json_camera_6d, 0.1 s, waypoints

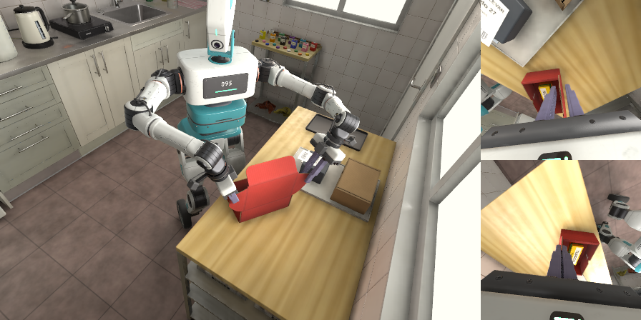R -22 135 953, 25 57 78, -41 -67 62, 2. L 254 64 1056, -42 75 52, 41 66 -62, 24. Base. Camera 932, 8 -72 -69
{"right": {"position": [-0.022, 0.135, 0.953], "rotation": [-0.879, 0.474, -0.061, -0.405, -0.673, 0.619], "gripper": 0.002}, "left": {"position": [0.254, 0.064, 1.056], "rotation": [0.809, 0.048, 0.585, 0.412, 0.664, -0.624], "gripper": 0.024}, "base": [0.000, 0.000, 0.000]}

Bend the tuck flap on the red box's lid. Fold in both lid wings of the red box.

{"right": {"position": [-0.020, 0.135, 0.953], "rotation": [-0.889, 0.455, -0.045, -0.376, -0.671, 0.639], "gripper": 0.004}, "left": {"position": [0.252, 0.066, 1.060], "rotation": [0.789, 0.019, 0.614, 0.457, 0.650, -0.607], "gripper": 0.016}, "base": [0.000, 0.000, 0.000]}
